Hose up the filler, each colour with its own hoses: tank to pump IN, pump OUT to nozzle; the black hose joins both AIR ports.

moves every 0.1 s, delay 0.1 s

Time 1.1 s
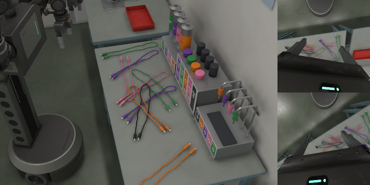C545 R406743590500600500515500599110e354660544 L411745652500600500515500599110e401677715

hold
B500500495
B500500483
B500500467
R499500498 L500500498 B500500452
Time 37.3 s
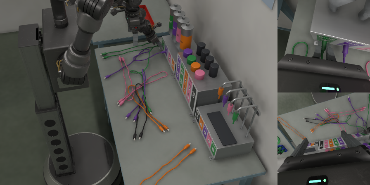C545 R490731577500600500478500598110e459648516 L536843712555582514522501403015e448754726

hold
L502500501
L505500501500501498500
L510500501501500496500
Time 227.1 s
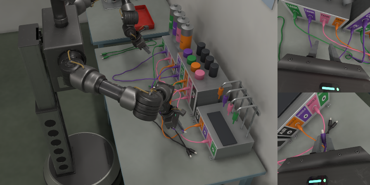C545 R549828510548586481461501408015e507735472 L514817665555583513523500403034e470722706

R471498485499531500500e517484533
R473498486499529500500e516480535
R478499488499524500500e512482529
R482499489499519501500e507485520
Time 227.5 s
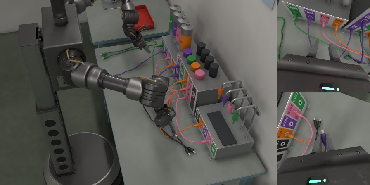C545 R539828506539586466433501426015e512730482 L513817665555583513523500403034e470722706

R488498492500514500500e504490512
R492500495500509500500e502496506
R496500497500505500500
hold
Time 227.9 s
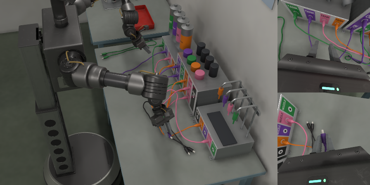C545 R535827503533586460422501438015e514727487 L513817665555583513523500403034e470722706

hold
hold
hold
R499501497
R499501494
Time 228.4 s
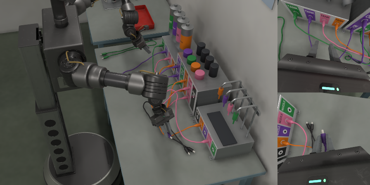C545 R535827503532586460421501438015e514727488 L513817665555583513523500403034e470722706

R499501492
R500500492
R500500493
R499500493
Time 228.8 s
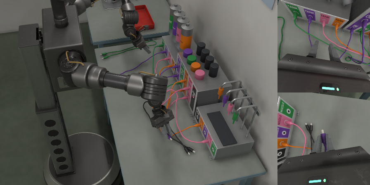C545 R534827501532586460421501438015e513727485 L513817665555583513523500403034e470722706

R499500493
R500500492
R500500492
R500500492
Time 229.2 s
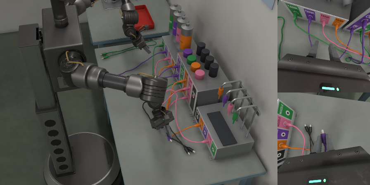C545 R534827499532586460421501438015e512727483 L513817665555583513523500403034e470722706

R499500492
R500500492
R500500492
R500500492
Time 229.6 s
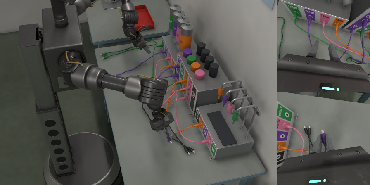C545 R534827496532586460421501438015e510727480 L513817665555583513523500403034e470722706

R499500492
R499500492
R500500492
R500500492
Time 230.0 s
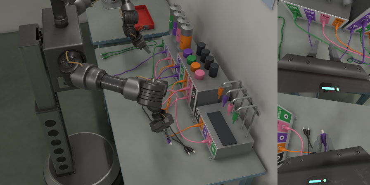C545 R534827494532586460421501438015e509726478 L513817665555583513523500403034e470722706

R500500492
R500500491
R500500491
R500500491
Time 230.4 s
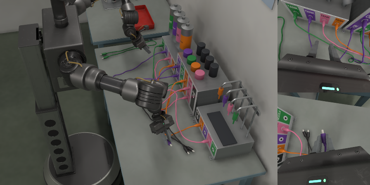C545 R534826491532586460421501438015e508726475 L513817665555583513523500403034e470722706

R499501491
R499501491
R499500492
R500500492
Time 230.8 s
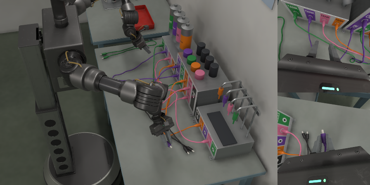C545 R533826489532586460421501438015e506727472 L513817665555583513523500403034e470722706

R500500491
R500500491
R500500491
R500501491e496498494
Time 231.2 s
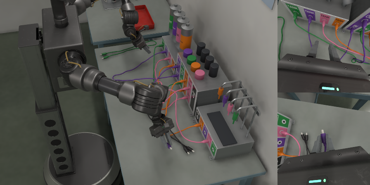C545 R533826486532586460421501438015e504727469 L513817665555583513523500403034e470722706

R500500491
R500500492
R499500491
R499500491
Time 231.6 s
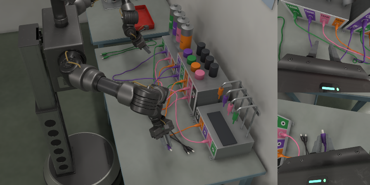C545 R533826484532586460421501438015e503726467 L513817665555583513523500403034e470722706

R500500491
R500501491
hold
hold
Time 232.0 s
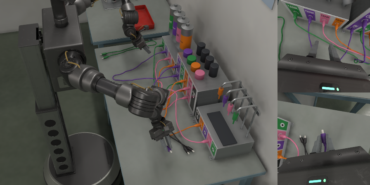C545 R533826481532586460421501438015e502726465 L513817665555583513523500403034e470722706

hold
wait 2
R502500502500497501500
R506500507499493501500
R513501514499485500500
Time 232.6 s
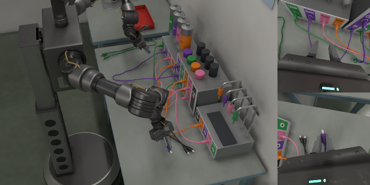C545 R533826482533586461423500436015e502726465 L513817665555583513523500403034e470722706

R519502520500479500500e495510492
R523502524500474500500e489518484
R526502526501472500500e486521481
R527502527501470500500e487520481
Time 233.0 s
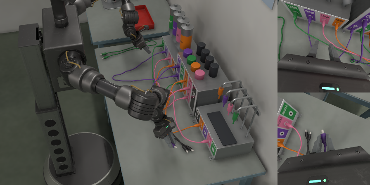C545 R541827491542586471445499416015e499732462 L514817665555583512523500403034e470722706

R527502527501470500500e488514485
R527501528501470499500e490508489
R529501529501470499500e495506493
R531504530501470499500e500506499
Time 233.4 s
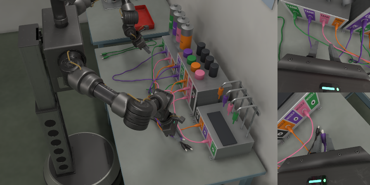C545 R550827500550586488478499402015e497735458 L513817665555583513523500403034e470722706

R534508530501471499500e505506507
R536517529501477500500
R536525525501485500500
R530528519
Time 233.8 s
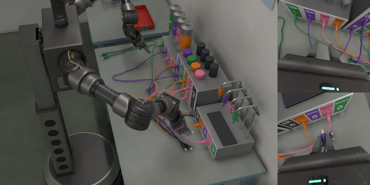C545 R564832513550586509518499402015e501739464 L513817665555583513523500403034e470722706

R523526512
R514520505
R508513502
R503506501500499499500
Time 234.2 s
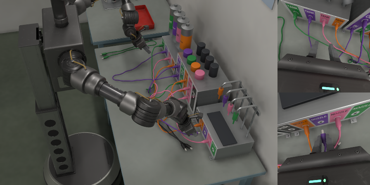C545 R572842517550586511522500402015e505745470 L514817665555583513523500403034e470722706

hold
R500500499500500500500
hold
hold
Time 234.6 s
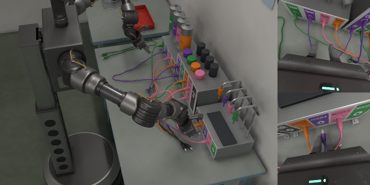C545 R573843517550586511522500403015e505746471 L513817665555583513523500403034e470722706

hold
R508499501
R514499502
R515499503
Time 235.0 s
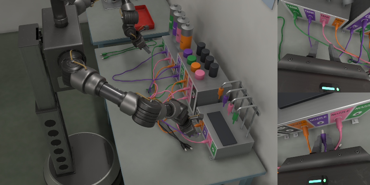C545 R574843517550586511522500402015e506746471 L513817665555583513523500403034e470722706

R511500502
R509500501
R508500502
R509499502
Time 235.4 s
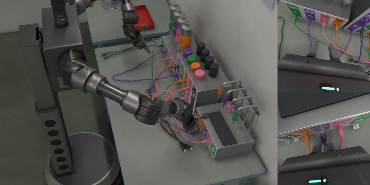C545 R579843518550586511522500402015e508746474 L513817665555583513523500403034e470722706

R510499503
R510499502
hold
hold
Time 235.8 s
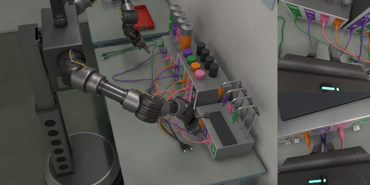C545 R580843519549587511522500402015e509747477 L513817665555582513523500403034e470722706

hold
hold
R510499503501500497500
R514499504501500496500
R517499506
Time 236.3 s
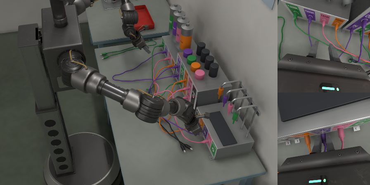C545 R580843519549586511522500402015e509747477 L513817665555582513523500403034e470722706

R519499506501500496500
R519499506501500495500
R518499506
R514499505
